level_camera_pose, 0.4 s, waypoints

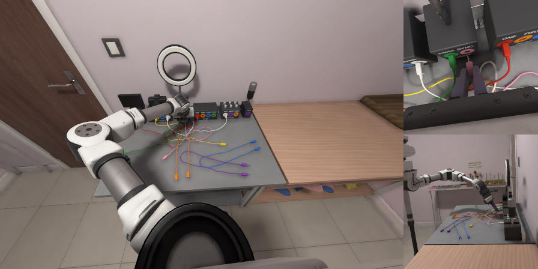R -103 553 631, -4 86 50, 100 0 7, 12. Base. Camera 1411, 0 74 67, 100 0 0
R474638408496586550600500507012 B500500500

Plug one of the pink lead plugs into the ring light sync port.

R474640408497586550600500507000
